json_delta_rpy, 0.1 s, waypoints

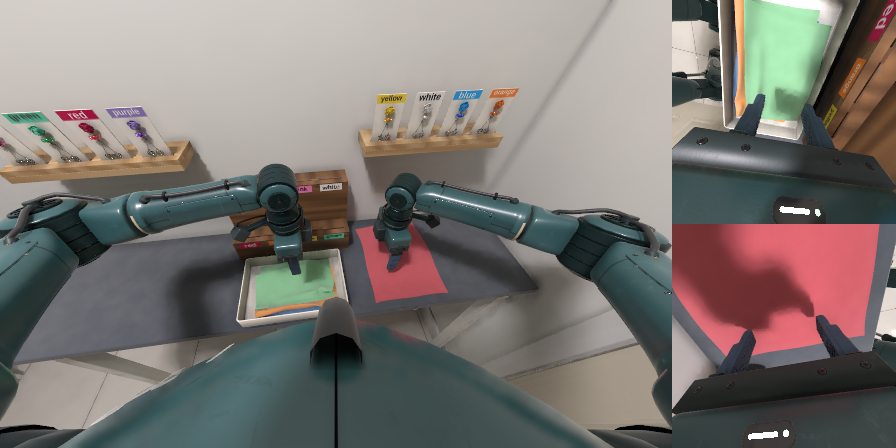R 464 -138 38, -1 1 -100, -99 -13 0, 84. L 397 94 104, 1 0 -100, 99 15 1, 51. Base. Head 0 48. Camera 108 0 543, 67 0 -74, 0 -100 0

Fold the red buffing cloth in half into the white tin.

{"right": {"position": {"x": 1.7, "y": -12.6, "z": 1.6}, "rotation": {"roll": -3.8, "pitch": -0.1, "yaw": -0.1}, "grip": 0.75}, "left": {"position": {"x": 6.5, "y": -20.2, "z": -0.7}, "rotation": {"roll": -0.7, "pitch": -0.4, "yaw": -0.1}}, "base": {"forward": 0.0, "left": -0.1, "turn_left": 0.0}, "head": {"pan": -0.1, "tilt": -0.1}}
